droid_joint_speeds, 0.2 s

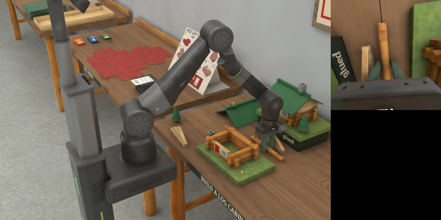R joints 12 56 79 0 45 79, 584 -177 15, 0 0 -100, -100 1 0, 30. Torso joints 488. Base. Camera -432 -1228 1036, 39 77 -50, 88 -47 -4

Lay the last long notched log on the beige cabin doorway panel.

[0.00, 0.02, -0.02, 0.00, 0.01, 0.00, 1.00, 0.000, 0.000, 0.000, 0.00]
